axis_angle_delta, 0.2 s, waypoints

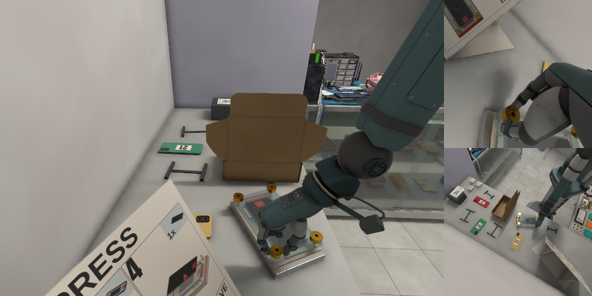R 430 327 51, 0 0 -100, 77 64 0, 9, tips 16 29 124, 16 63 125, 7 44 66. Base. Camera 291 636 452, 59 -64 -49, -73 -68 1

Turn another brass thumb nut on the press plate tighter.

position: -0.1 0.0 0.0; rotation: 0.35 0.47 0.81 0.1; gripper: 0.0; thumb: 0.1 1.3 -0.4; index: 0.2 -1.5 -0.5; middle: 0.0 0.0 -0.3
base: 0.0 0.0 0.0
